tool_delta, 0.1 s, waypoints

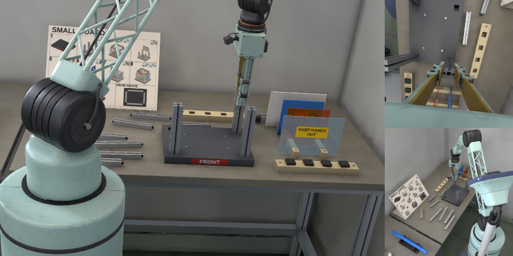R 236 727 1765, 0 100 0, -8 0 100, 30. Base. Camera 888, 4 44 90, 100 -9 0

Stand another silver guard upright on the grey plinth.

R500500500500500500513
